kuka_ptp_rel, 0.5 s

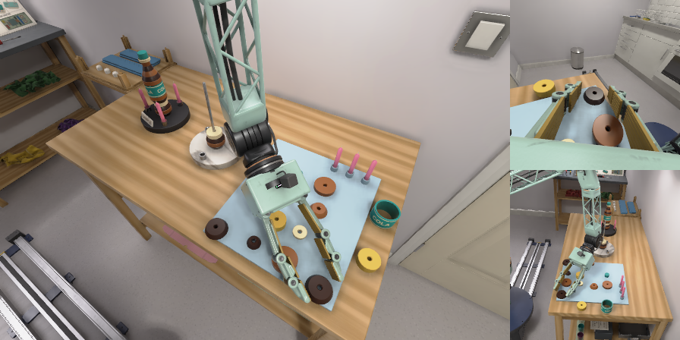R joints 4 58 116 -61 64 -6, 552 -306 39, -44 -76 -48, -87 50 0, 70. Torso joints 151. Camera 365 -294 567, 53 36 -76, 53 -85 -3

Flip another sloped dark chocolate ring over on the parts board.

PTP_REL {A1 0.01, A2 0.28, A3 -0.11, A4 -0.08, A5 -0.07, A6 0.15}
